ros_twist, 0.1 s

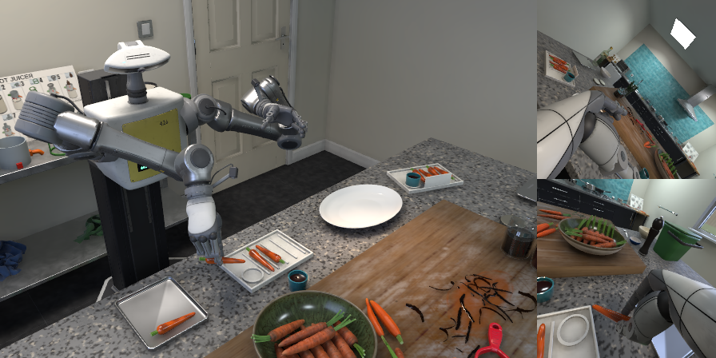R 715 -221 88, 16 15 -98, 69 -73 0, 2, tips 16 37 134, 17 63 135, 7 49 67, -11 46 60. L 520 214 236, 63 -77 -8, -77 -64 5, 104, tips 9 10 133, 25 -112 135, 6 -113 135, -11 -113 131. Base. Camera 1386 -763 777, -60 63 -49, 72 69 1

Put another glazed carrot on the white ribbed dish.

right_twist: {linear: {x: 0.014, y: 0.235, z: -0.003}, angular: {x: 0.05, y: 0.07, z: -1.16}}
right_gripper: {position: 0.000}
right_thumb: {thumb_x: 0.000, thumb_y: 0.000, thumb_z: 0.000}
right_index: {index_x: 0.000, index_y: 0.000, index_z: 0.000}
right_middle: {middle_x: 0.000, middle_y: 0.000, middle_z: 0.000}
right_ring: {ring_x: 0.000, ring_y: 0.000, ring_z: 0.000}
left_twist: {linear: {x: 0.000, y: 0.000, z: 0.000}, angular: {x: 0.00, y: 0.00, z: 0.00}}
left_gripper: {position: 0.104}
left_thumb: {thumb_x: 0.000, thumb_y: 0.000, thumb_z: 0.000}
left_index: {index_x: 0.000, index_y: 0.000, index_z: 0.000}
left_middle: {middle_x: 0.000, middle_y: 0.000, middle_z: 0.000}
left_ring: {ring_x: 0.000, ring_y: 0.000, ring_z: 0.000}
cmd_vel: {linear: {x: 0.000, y: 0.000}, angular: {z: 0.00}}
